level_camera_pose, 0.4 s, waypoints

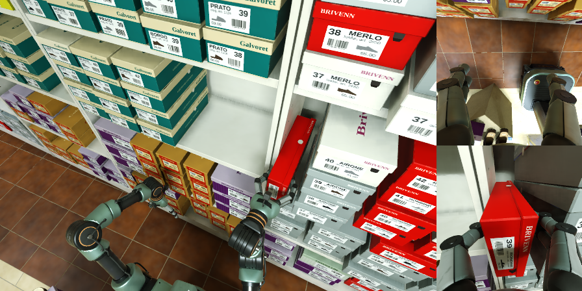R 167 748 439, 55 5 83, 84 -3 -55, 62, tips 0 -42 145, 12 37 146, -12 36 147. L -332 1237 567, 0 100 0, 89 0 -45, 126, tips 0 75 145, 12 -74 147, -12 -74 147. Camera 1886, -4 79 62, 100 5 0
R542687360555505583584497445062t500500500i500500500m500500500 L417809392500600500589500455126t500500500i500500500m500500500

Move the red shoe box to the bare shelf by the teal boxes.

R537683350550499586586500450047t500533491i500472493m500472493
